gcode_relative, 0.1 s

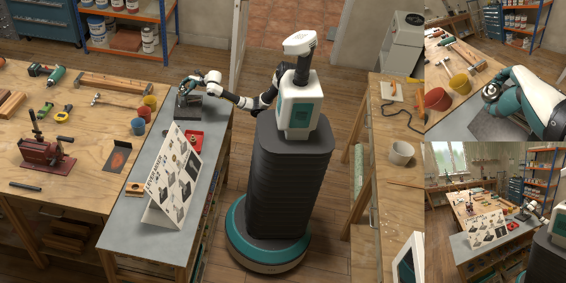R 547 -360 139, 66 21 -72, 30 -95 0, 48, tips 17 15 124, 24 79 125, 7 78 125, -10 40 60, -21 40 55. Base. Camera 439 1469 1607, -3 -70 -72, -100 1 2

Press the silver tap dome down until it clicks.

G91 G1 X0.5 Y-0.2 Z-2.5 A0.0 B0.0 C0.0 S33.2
M100 (ring) 0.1 1.0 -1.4
M100 (little) 0.0 0.5 -1.3
